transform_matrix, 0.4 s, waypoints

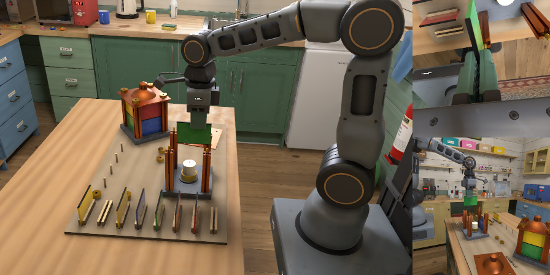R 391 -141 245, -1 0 -100, -1 -100 0, 3. Base. Camera 363 598 649, 1 -86 -52, -100 -4 5
matrix: 1.000 -0.005 -0.007 0.391 -0.005 -1.000 0.004 -0.141 -0.007 -0.003 -1.000 0.245; gripper: 0.003
base: 0.000 0.000 0.000

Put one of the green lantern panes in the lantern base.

matrix: 1.000 -0.006 -0.007 0.404 -0.006 -1.000 0.004 -0.141 -0.007 -0.004 -1.000 0.224; gripper: 0.000
